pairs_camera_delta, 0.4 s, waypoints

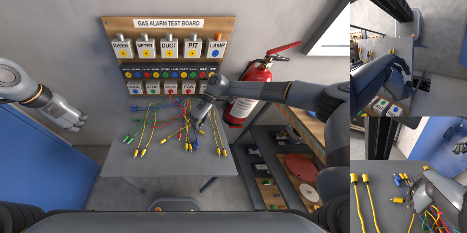R 120 53 583, 6 75 66, -81 42 -40, 0, tips 17 39 108, 24 50 109, 6 44 73, -13 40 65. L -372 4 437, -31 0 95, -63 -75 -20, 6, tips 17 -30 107, 25 -62 109, 6 -44 75, -13 -40 67. Base. Head 0 50. Camera 1281, 0 -65 -76

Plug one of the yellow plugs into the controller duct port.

R: position x=+0 y=+27 z=+36 rotation rx=-4.3 ry=+4.5 rz=-4.5 grip=+7 thumb thumb_x=+0 thumb_y=-9 thumb_z=-1 index index_x=+1 index_y=+12 index_z=+0 middle middle_x=+0 middle_y=+0 middle_z=+1 ring ring_x=+0 ring_y=+0 ring_z=+1 | L: position x=+0 y=+0 z=+1 thumb thumb_x=+1 thumb_y=+1 thumb_z=+0 index index_x=+0 index_y=+0 index_z=+0 middle middle_x=+0 middle_y=+0 middle_z=-1 ring ring_x=+0 ring_y=+0 ring_z=-1 | base forward=+0 left=+0 turn_left=+0.0
